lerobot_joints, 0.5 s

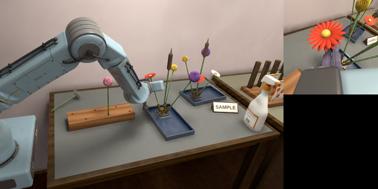R joints 13 51 25 101 -42 -48 2, 713 171 157, 67 70 -25, 74 -57 37, 5. Torso joints 511. Base. Camera 330 -659 628, 32 80 -50, 94 -33 7
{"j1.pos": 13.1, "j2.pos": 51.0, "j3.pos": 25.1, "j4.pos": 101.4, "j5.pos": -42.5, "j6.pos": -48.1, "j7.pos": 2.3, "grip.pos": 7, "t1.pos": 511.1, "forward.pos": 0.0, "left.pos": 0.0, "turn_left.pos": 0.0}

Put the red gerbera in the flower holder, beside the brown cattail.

{"j1.pos": 13.4, "j2.pos": 54.2, "j3.pos": 24.5, "j4.pos": 99.8, "j5.pos": -42.6, "j6.pos": -49.7, "j7.pos": 1.2, "grip.pos": 9, "t1.pos": 511.1, "forward.pos": 0.0, "left.pos": -0.2, "turn_left.pos": 0.0}
